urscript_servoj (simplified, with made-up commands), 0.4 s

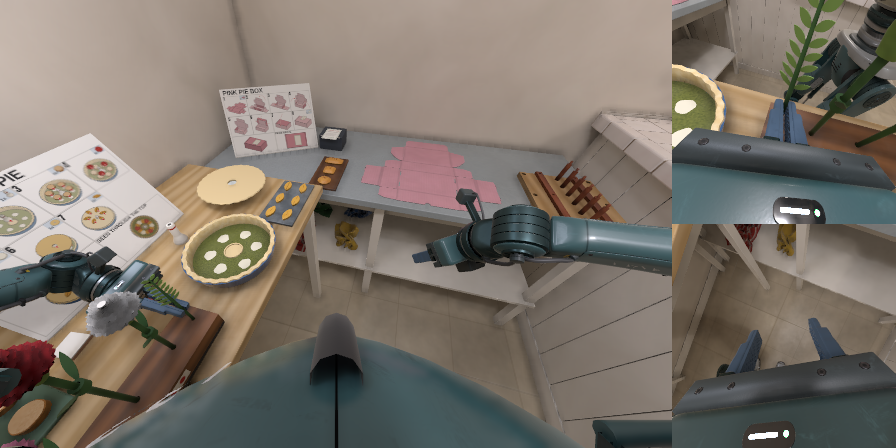R joints 87 68 -105 132 -128 58 55, 419 -217 120, 47 17 -86, 35 -94 0, 66. L joints 59 83 -96 94 -24 75 -123, 302 310 94, -17 -91 -38, -98 18 0, 5. Torso joints 454. Base. Head 0 46. Camera 110 0 534, 70 0 -72, 0 -100 0
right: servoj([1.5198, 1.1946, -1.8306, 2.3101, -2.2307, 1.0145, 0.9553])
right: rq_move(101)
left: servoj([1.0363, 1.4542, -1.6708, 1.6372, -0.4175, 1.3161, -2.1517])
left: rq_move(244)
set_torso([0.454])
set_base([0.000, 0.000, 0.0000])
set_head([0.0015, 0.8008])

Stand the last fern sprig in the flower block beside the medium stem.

left: servoj([1.0135, 1.4310, -1.6785, 1.6075, -0.4116, 1.3095, -2.1832])
left: rq_move(239)
